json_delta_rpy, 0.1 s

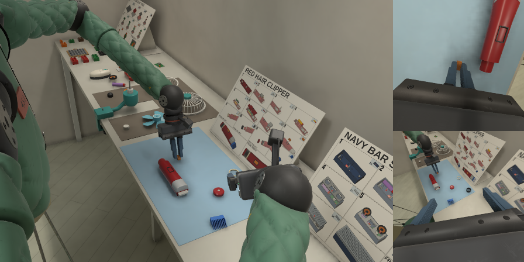R 578 -246 300, 38 76 -52, 92 -35 15, 110. L 593 230 28, 0 -26 -97, -100 0 0, 11. Camera 189 -717 785, 38 75 -54, 90 -43 3

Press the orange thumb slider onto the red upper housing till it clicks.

{"right": {"position": {"x": 0.0, "y": -0.1, "z": 0.0}}, "left": {"position": {"x": -6.3, "y": -8.1, "z": 14.7}, "rotation": {"roll": 0.0, "pitch": 0.0, "yaw": 0.3}, "grip": 0.00}}
